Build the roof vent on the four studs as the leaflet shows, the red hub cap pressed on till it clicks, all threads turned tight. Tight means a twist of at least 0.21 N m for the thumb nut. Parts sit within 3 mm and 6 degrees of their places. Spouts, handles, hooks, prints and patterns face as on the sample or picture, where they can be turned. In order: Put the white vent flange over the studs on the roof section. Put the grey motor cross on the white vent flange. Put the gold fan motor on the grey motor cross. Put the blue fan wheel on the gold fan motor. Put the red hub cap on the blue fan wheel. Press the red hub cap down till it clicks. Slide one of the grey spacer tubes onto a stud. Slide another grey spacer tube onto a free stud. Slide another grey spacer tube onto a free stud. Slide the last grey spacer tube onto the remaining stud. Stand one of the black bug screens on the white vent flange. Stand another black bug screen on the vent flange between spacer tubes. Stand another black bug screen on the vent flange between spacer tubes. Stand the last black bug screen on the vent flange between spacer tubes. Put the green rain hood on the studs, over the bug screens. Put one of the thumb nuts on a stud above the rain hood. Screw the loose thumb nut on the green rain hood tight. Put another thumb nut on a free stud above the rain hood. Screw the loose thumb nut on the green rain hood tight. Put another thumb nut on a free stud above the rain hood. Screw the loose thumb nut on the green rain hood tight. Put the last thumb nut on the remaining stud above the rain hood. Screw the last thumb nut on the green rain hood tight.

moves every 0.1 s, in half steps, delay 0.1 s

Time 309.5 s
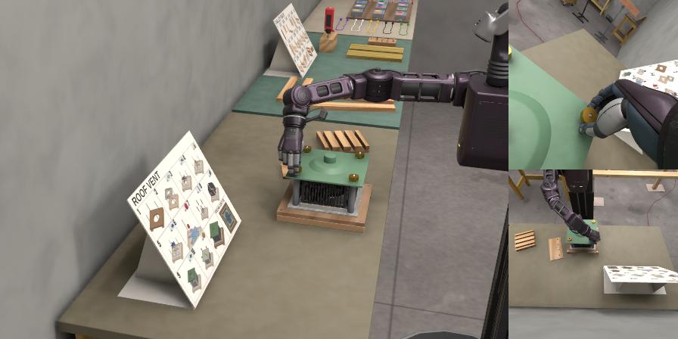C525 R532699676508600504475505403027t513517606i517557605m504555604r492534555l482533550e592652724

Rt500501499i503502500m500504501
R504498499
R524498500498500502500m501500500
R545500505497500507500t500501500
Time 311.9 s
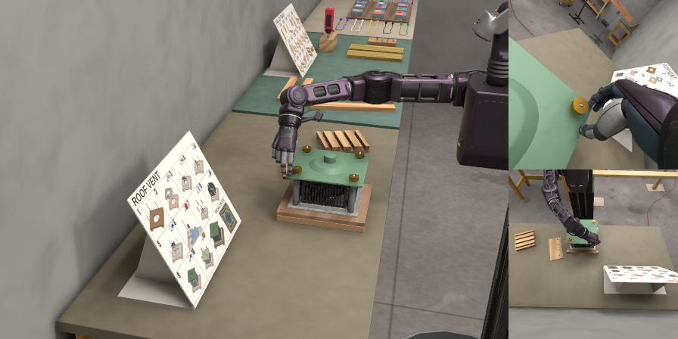C525 R526700677500600499475500403032t513517605i520562606m505561605r492534555l482533550e592654722

R557498479m500501500
R564498492
R554498506t508505500
R527498520t505505500
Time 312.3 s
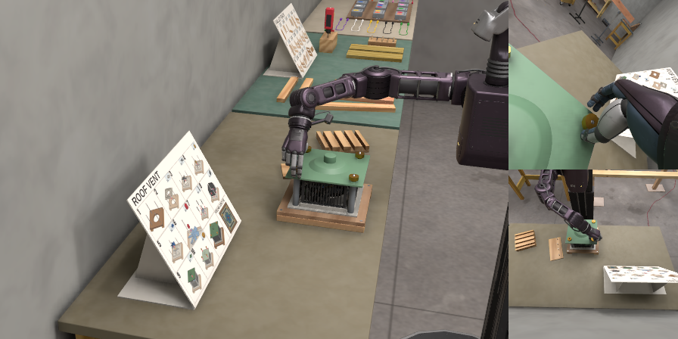C525 R535699673500600500475500403036t509513605i520561606m505562605r492534555l482533550e593653733

R491500532t501501500
R463502532
R445500521e488504447
R440502507m499495499
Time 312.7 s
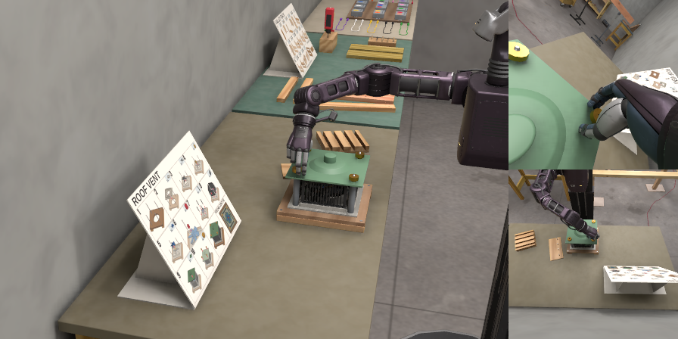C525 R535699678500600499475499403034t513517605i520561606m506566606r492534555l482533550e594653737

R454500491m499495499
R478500475m500498500
R510498464m501500500
R539498463m500501500
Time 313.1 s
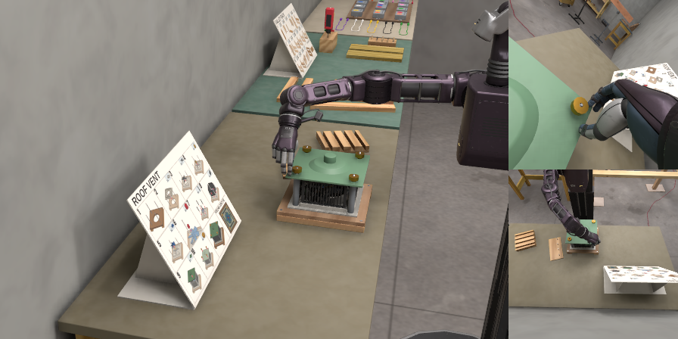C525 R526699677501600499475500403032t513517605i520562606m505561605r492534555l482533550e592654722

R557498479
R564498492
R554498506t507506500
R530498522
